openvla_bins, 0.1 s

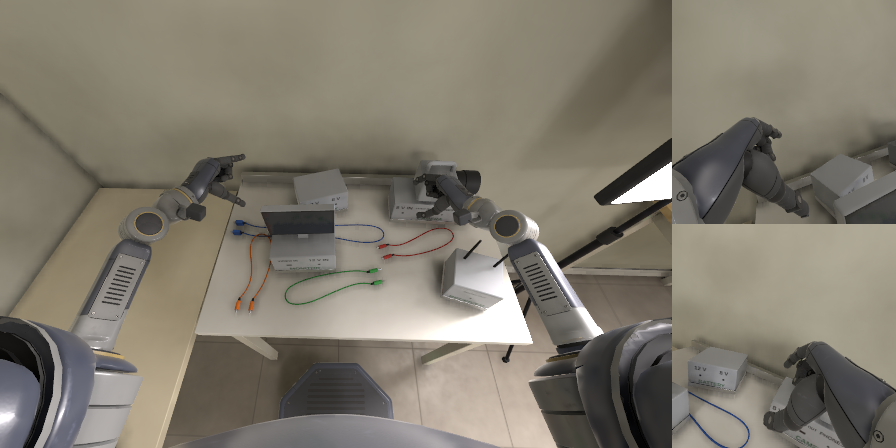R 219 -69 690, -51 16 85, -6 -99 14, 49, tips 15 2 124, 15 90 125, 6 44 75, -10 40 66, -21 39 60. L -236 -111 648, 50 -2 86, 0 100 2, 71, tips 15 12 123, 15 -104 124, 6 -43 75, -10 -40 66, -21 -39 60. Base. Head 0 56. Camera 776, 0 -56 -83

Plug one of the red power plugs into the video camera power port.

122 141 141 116 126 123 86 128 133 121 128 124 124 128 128 128 128 128 128 128 128 128 128 128 128 128 128 128 189 128 128 128 128 128 128 128 128 128 128 128 128 128 128 128 128 128 128 128 128
